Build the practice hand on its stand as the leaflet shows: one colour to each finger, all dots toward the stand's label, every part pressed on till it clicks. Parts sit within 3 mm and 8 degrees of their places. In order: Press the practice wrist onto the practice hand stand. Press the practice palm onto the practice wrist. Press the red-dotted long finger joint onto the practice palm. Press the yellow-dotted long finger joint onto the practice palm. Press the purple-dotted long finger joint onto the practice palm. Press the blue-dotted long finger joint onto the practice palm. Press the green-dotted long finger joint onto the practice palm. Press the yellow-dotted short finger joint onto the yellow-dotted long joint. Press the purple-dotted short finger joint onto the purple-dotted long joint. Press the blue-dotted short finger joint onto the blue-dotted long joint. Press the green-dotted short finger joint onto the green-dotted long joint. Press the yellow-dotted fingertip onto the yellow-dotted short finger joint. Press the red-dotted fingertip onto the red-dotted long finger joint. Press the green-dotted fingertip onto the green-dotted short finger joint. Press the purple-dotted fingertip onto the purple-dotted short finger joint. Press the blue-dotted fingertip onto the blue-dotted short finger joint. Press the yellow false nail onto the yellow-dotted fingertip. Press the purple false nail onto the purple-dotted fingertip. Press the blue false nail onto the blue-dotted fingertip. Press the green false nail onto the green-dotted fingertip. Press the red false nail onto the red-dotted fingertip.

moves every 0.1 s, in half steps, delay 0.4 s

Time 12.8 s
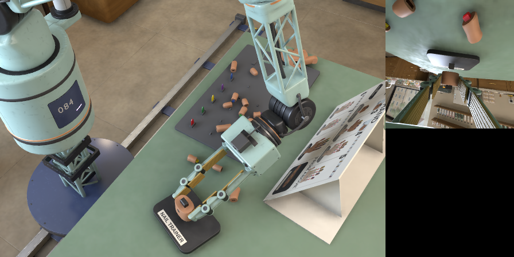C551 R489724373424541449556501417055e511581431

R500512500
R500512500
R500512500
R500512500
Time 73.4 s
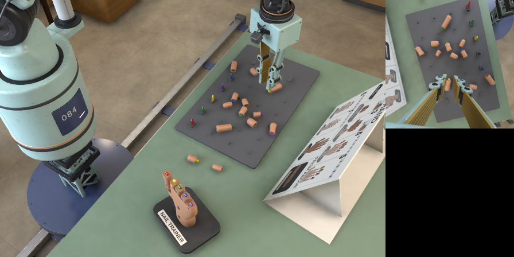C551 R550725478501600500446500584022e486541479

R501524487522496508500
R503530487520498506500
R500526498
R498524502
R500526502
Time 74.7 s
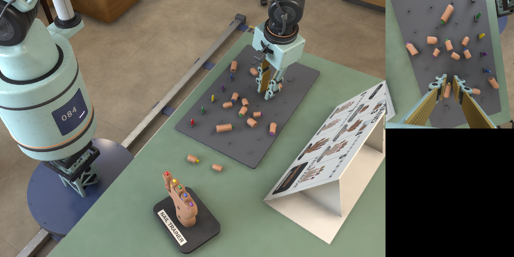C551 R550735477496599511445489583022e493549473

hold
hold
hold
hold
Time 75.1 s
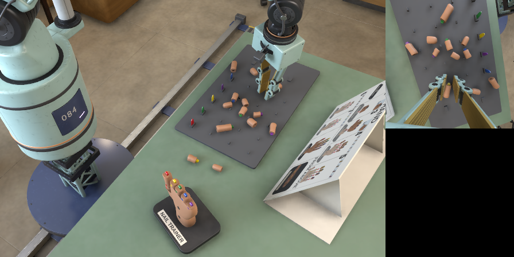C551 R550735477496599511445489583022e493549473

hold
hold
hold
R500492500
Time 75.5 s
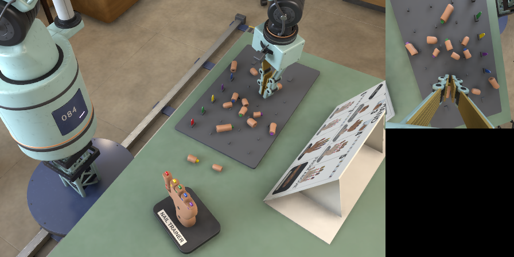C551 R550735477496599511445489583007e493549473

R498480498498498502500
R492462491496498509500
R484450483491498516500
R475440467483498526500
R467436450476498532500
R457436433473498536500
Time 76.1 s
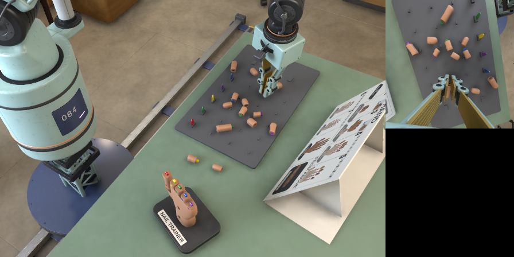C551 R550732477495599510444489582006e491547473

R451440422473498536500
R445444415473498536500
R441450412473498536500
R438454409473498536500
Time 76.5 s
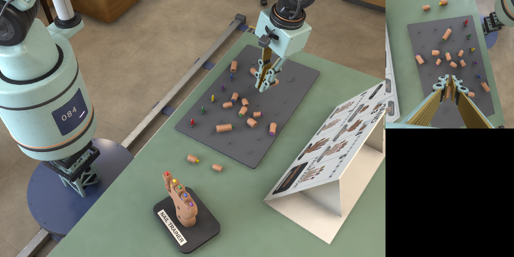C551 R544720469480598499445489583006e489544474

R440458408475496536500
R438462407475496536500
R438464407474496534500
R437466405474496534500
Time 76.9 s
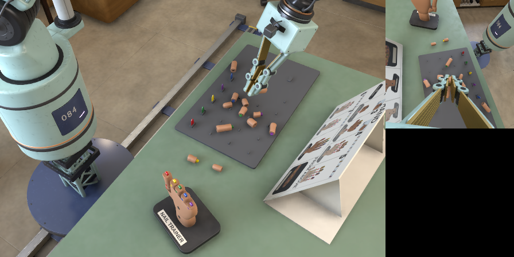C551 R532708451459590484447490584006e489545471

R435468405474496532500
R435474405474496534500
R435474405474496534500
R437478403474496534500
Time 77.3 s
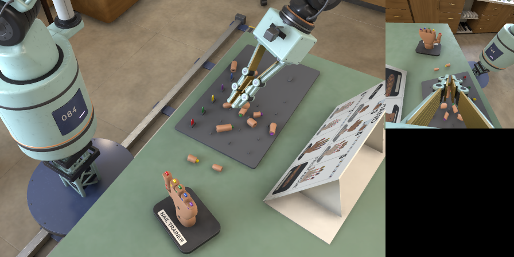C551 R520700432441576472448491585006e492548466

R435480403475496536500
R438482409473496536500
R441486412473496536500
R446490419473494538500
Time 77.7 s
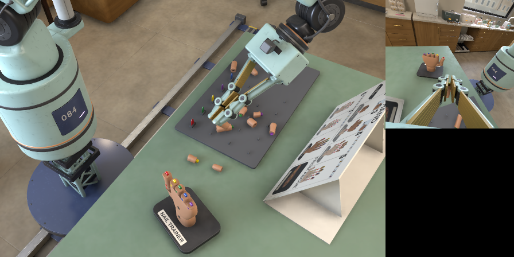C551 R506694413428557461448494585006e496554458

R452494428473494538500
R461500441473494538500
R467504452475494536500
R479504470481496526500
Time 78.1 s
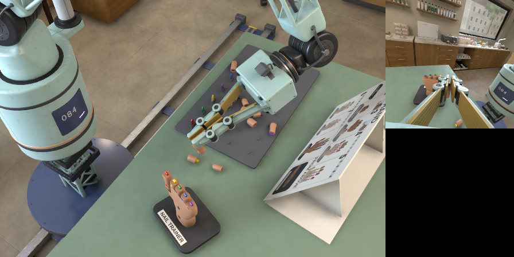C551 R494691394418533453449496586006e502566448

R490504484489496515500
hold
R500502498498498502500
hold
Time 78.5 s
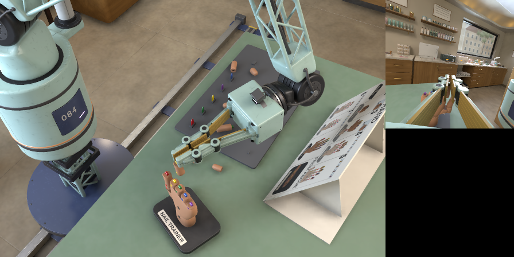C551 R486691382414504448448497586006e510582440

R500500498
hold
hold
hold
